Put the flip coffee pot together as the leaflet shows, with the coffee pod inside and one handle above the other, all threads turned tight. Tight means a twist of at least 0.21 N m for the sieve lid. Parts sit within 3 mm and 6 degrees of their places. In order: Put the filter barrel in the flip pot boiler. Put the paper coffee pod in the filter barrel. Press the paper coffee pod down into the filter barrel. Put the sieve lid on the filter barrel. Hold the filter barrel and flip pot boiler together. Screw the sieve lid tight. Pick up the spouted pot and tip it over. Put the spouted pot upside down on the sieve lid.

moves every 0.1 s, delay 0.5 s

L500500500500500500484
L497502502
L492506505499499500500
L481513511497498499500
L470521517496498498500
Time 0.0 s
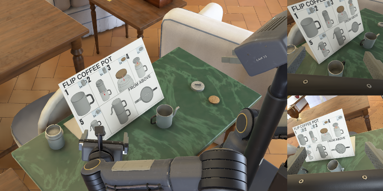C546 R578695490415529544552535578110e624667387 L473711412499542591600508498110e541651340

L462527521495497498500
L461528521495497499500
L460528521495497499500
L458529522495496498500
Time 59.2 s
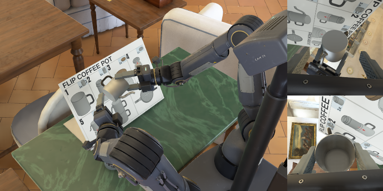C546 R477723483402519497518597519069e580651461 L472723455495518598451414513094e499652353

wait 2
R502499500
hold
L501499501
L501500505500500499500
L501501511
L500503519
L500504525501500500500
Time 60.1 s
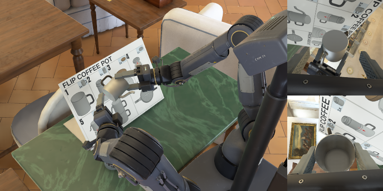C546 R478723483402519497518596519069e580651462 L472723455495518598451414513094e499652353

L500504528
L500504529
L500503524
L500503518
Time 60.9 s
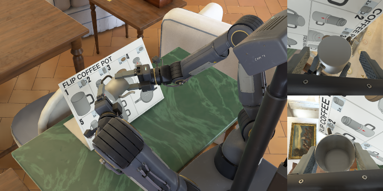C546 R478723483402519497518596519069e580651462 L471726472495517598450414513094e487656364

L501500499500500500460
L501500499500500500460
L501499499500500500460
L501499500500500500460
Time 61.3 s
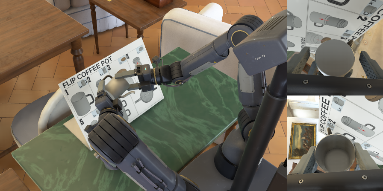C546 R478723483402519496518596519069e580651462 L471726475495517598450414513094e485657367

L501499500500500500460
L501499500500500500490
L501499500500500500490
L501499500500500500490
hold
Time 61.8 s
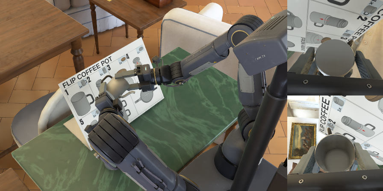C546 R478723483402519497518596519069e580651462 L471726475495518598450415513069e485657367

hold
hold
hold
R501499499499500500524
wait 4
L501499499
hold
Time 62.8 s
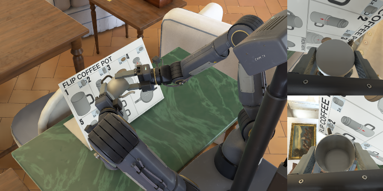C546 R478723483402519497518597518069e580651462 L471726475495518598449415513069e485657367

hold
R503499500 L500499498
R507498500 L498500496
R514497499 L495501493
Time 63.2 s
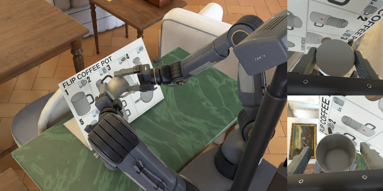C546 R478723483402519497518597518093e580651462 L471726475495518598450415513069e485657367

R522495500 L492502489
R526494500 L491501485500502504500
R527494500 L491499480499505511500
R522496500 L492495475499509518500
R515497500 L494492473498512523500
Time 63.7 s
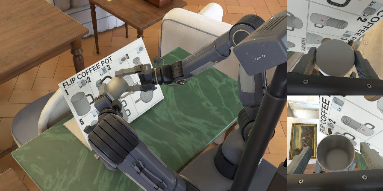C546 R480722483402519496518597518093e583651462 L470727474495518598450415513069e485657366

R508498500 L494490470497515528500
L495490468497516531500
L495491467497516531500
L494493466497517532500
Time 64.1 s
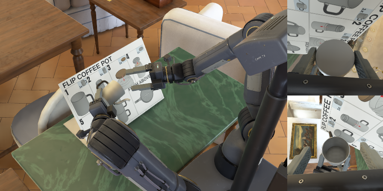C546 R490720483402519497518597518093e593649462 L466727466500519598464408517069e487656361

R501499499 L494495467497517531500
L494497469497515529500
L494499469497515529500
L494501468497516529500
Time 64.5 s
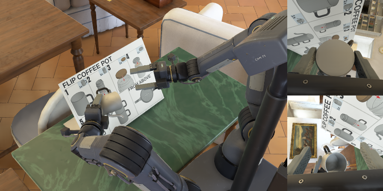C546 R492720483402519497518597518093e595649462 L464723452512526596509404525069e495653354

L493504468497516529500
L493506469497515529500
L493507468498515530500
L493509467497516530500
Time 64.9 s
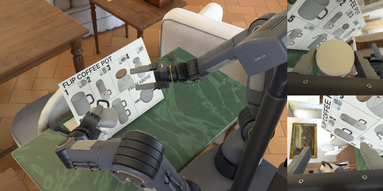C546 R492720483402519497518597518093e595649462 L461722439519539590555420523069e501652350

L492511468497516530500
L492511470497515528500
L494509475498512524500
L496507481498509518500
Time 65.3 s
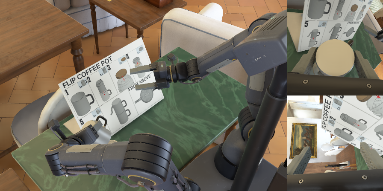C546 R492720483402519497518597518093e595649462 L458725425519551584587452509069e505651348

L498504489498506511500
L500501495
hold
hold
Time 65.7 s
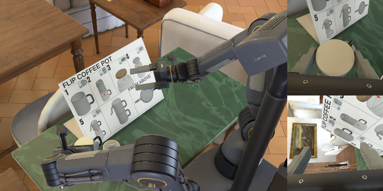C546 R492720483402519497518597518093e595649462 L454729412513562577599490491069e509650347

hold
L505499505
L510499512
L518499520
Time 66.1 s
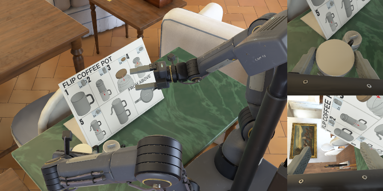C546 R492720483402519497518597518093e595649462 L454731410511565576599500486069e510650347

L523499527
L527499531
L528499534
L527500532501499501500
L524502527
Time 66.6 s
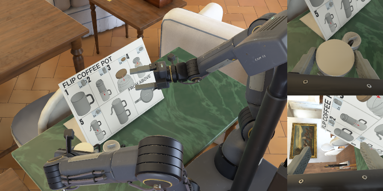C546 R492720483402519497518597518093e595649462 L456731413511564576599499486069e512650346

L518505519
L512509513
L507513507
L504515502
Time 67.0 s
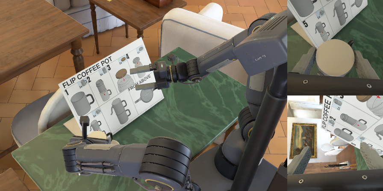C546 R492720483402519497518597518093e595649462 L467731427511565576599500486069e514650345

L501516500
L501518499
L501517499
L501514499
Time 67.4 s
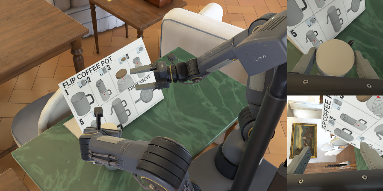C546 R492720483402519497518597518093e595649462 L473734435510564576599500486069e511650346

L501510499
L501505499
hold
hold
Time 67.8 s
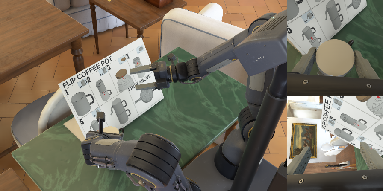C546 R492720483402519497518597518093e595649462 L473742435510564576599500486069e505651349

hold
L501500500500500500524
hold
hold
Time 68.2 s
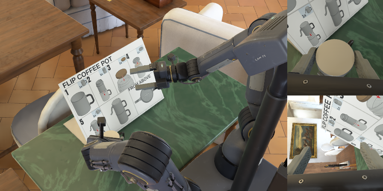C546 R492720483402519497518597518093e595649462 L474746435510564576599500486069e503651350

hold
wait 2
L500497497
L499493492
L498486484
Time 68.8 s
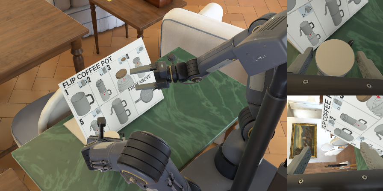C546 R492720483402519497518597518093e595649462 L473746435510564576599500487093e502651350

L498479476
L497475471500500500517
L497473469
L497476472
